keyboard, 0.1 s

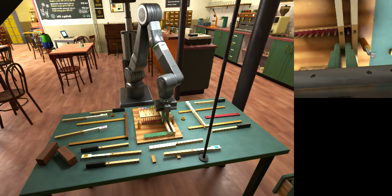R 84 521 680, 0 100 -1, 99 0 16, 9. Base. Camera 1323, -2 49 87, 100 3 0

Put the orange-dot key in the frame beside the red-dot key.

> x9
